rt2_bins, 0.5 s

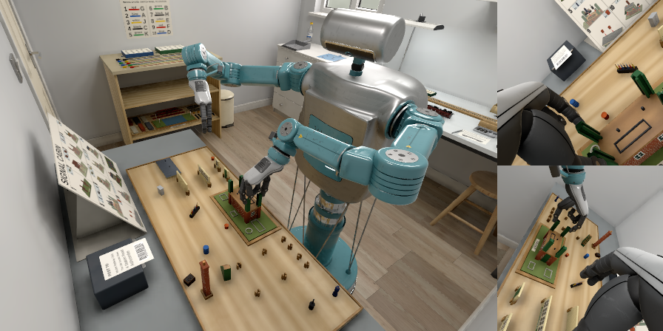R 484 -255 233, 0 0 -100, 34 94 0, 96, tips 15 -12 123, 21 106 124, 4 106 125. L 482 57 122, 0 0 -100, -100 0 0, 30, tips 18 -16 124, 17 -78 126, 6 -45 63. Base. Camera 844 542 680, -46 -66 -59, -84 54 4

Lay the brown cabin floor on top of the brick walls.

0 128 128 128 128 128 128 0 128 128 128 128 128 128 128 128 128 128 128 128 128 128 128 157 126 159 135 127 97 135 128 128 129 128 128 128
